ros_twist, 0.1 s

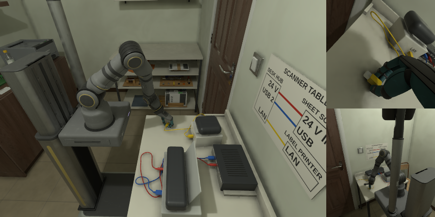R 392 144 793, -6 11 -99, 93 -36 -9, 14, tips 13 26 104, 20 53 105, 5 53 105. Base. Camera 409 -645 1494, -4 81 -59, 100 3 -2

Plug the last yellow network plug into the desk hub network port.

twist: {linear: {x: 0.004, y: -0.002, z: -0.006}, angular: {x: 0.00, y: 0.00, z: 0.00}}
gripper: {position: 0.013}
thumb: {thumb_x: 0.000, thumb_y: 0.000, thumb_z: 0.000}
index: {index_x: 0.000, index_y: 0.000, index_z: 0.000}
middle: {middle_x: 0.000, middle_y: 0.000, middle_z: 0.000}
cmd_vel: {linear: {x: 0.000, y: 0.000}, angular: {z: 0.00}}
